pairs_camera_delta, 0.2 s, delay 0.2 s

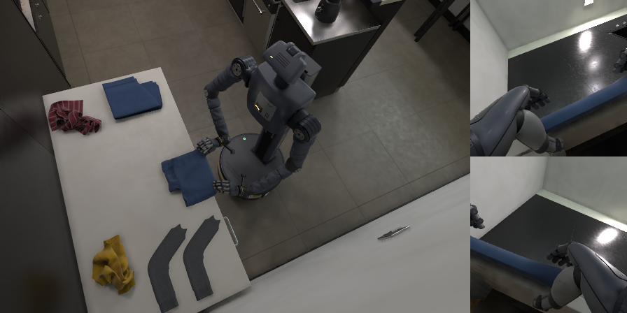R -193 -16 1608, -74 62 -28, 3 -38 -92, 75, tips 15 2 125, 21 91 126, 5 92 125, -12 93 122, -28 94 108. L -112 163 1537, -100 3 -5, -4 38 92, 74, tips 15 -3 124, 21 -92 126, 4 -93 125, -13 -93 122, -27 -93 108. Base. Camera 2252, 11 -41 -90

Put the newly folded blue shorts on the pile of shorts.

R: position x=-10 y=+7 z=-5 rotation rx=+0.1 ry=+0.0 rz=+0.0 grip=+1 thumb thumb_x=+0 thumb_y=+0 thumb_z=+0 index index_x=+0 index_y=+0 index_z=+0 middle middle_x=-1 middle_y=+0 middle_z=+0 ring ring_x=+0 ring_y=+0 ring_z=+0 little little_x=+0 little_y=+1 little_z=-1 | L: position x=-13 y=+1 z=-2 rotation rx=+0.0 ry=+0.1 rz=-0.1 grip=+1 thumb thumb_x=+0 thumb_y=+2 thumb_z=+0 index index_x=+0 index_y=+0 index_z=+0 middle middle_x=+0 middle_y=+0 middle_z=+0 ring ring_x=+0 ring_y=+0 ring_z=+0 little little_x=+0 little_y=+0 little_z=+0 | base forward=+0 left=+0 turn_left=+0.0
